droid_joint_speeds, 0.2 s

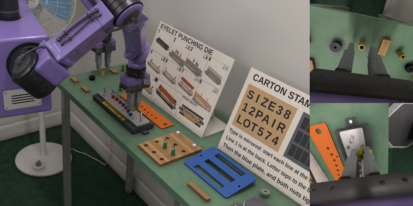R joints 134 8 36 109 -33 -51 -28, 440 -68 90, 0 0 -100, -98 -18 0, 15. L joints 137 33 3 103 -32 -45 -53, 480 362 46, 0 0 -100, 98 18 0, 32. Torso joints 709. Base. Camera -154 -1363 902, 40 77 -49, 90 -42 8

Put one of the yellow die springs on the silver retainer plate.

[-0.13, -0.09, -0.07, -0.02, -0.12, 0.18, 0.01, 0.92, 0.00, 0.01, 0.00, 0.00, 0.00, 0.00, 0.00, 0.66, 0.000, 0.000, 0.000, 0.00]
